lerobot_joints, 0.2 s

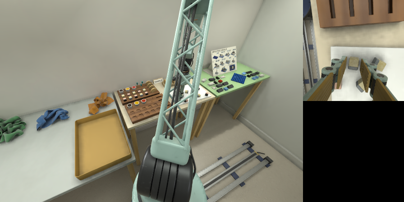R joints 81 42 111 -1 27 61, 140 -715 44, 0 0 -100, 62 -79 0, 37. Torso joints 102. Base. Camera 15 134 738, 31 -68 -67, -91 -41 0
{"j1.pos": 81.2, "j2.pos": 42.1, "j3.pos": 110.9, "j4.pos": -0.6, "j5.pos": 26.8, "j6.pos": 61.1, "grip.pos": 21, "t1.pos": 101.6, "forward.pos": 0.0, "left.pos": 0.0, "turn_left.pos": 0.0}

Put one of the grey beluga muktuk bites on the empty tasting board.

{"j1.pos": 81.2, "j2.pos": 42.2, "j3.pos": 110.9, "j4.pos": -0.6, "j5.pos": 26.8, "j6.pos": 61.1, "grip.pos": 13, "t1.pos": 101.5, "forward.pos": -0.1, "left.pos": 0.0, "turn_left.pos": 0.0}
